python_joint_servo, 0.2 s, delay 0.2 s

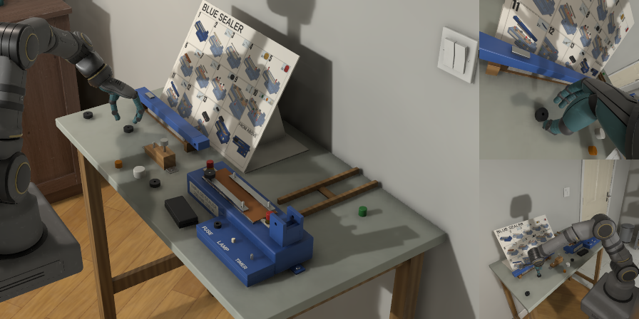R joints -45 24 0 98 -42 63 107, 447 234 46, 0 0 -100, 74 -67 0, 34, tips 13 16 105, 18 62 106, 3 63 105. Torso joints 418. Base. Camera -237 -1373 1018, 45 71 -54, 84 -54 0
arm.servo_j([-0.780, 0.412, -0.006, 1.702, -0.734, 1.105, 1.875])
arm.gripper.move(0.034)
arm.move_thumb(0.013, 0.016, 0.105)
arm.move_index(0.018, 0.062, 0.106)
arm.move_middle(0.003, 0.063, 0.105)
torso.move(0.418)
base.move(0.000, 0.000, 0.000)

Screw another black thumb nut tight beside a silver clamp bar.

arm.servo_j([-0.786, 0.471, -0.013, 1.700, -0.752, 1.062, 1.917])
arm.move_thumb(0.012, 0.016, 0.105)
arm.move_middle(0.004, 0.063, 0.105)
